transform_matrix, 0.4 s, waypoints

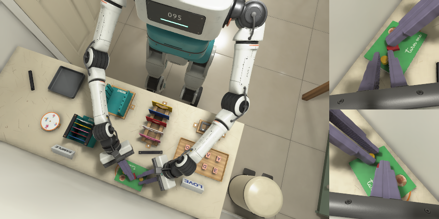R 699 6 836, 51 53 -68, 73 -69 0, 0. L 696 52 830, 45 -58 -68, -80 -60 -1, 17. Base. Camera 614 129 1789, -26 -9 -96, -33 94 0
right matrix: 0.461 0.728 0.507 0.699 0.495 -0.685 0.535 0.006 0.737 0.004 -0.676 0.836; gripper: 0.000
left matrix: 0.405 -0.798 0.446 0.696 -0.544 -0.603 -0.584 0.052 0.735 -0.006 -0.678 0.830; gripper: 0.017
base: 0.000 0.000 0.000

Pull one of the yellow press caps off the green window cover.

right matrix: 0.505 0.727 0.465 0.692 0.527 -0.686 0.501 -0.001 0.684 -0.009 -0.730 0.800
left matrix: 0.389 -0.797 0.463 0.702 -0.524 -0.605 -0.600 0.049 0.758 -0.010 -0.652 0.845; gripper: 0.000
base: -0.001 0.000 0.000
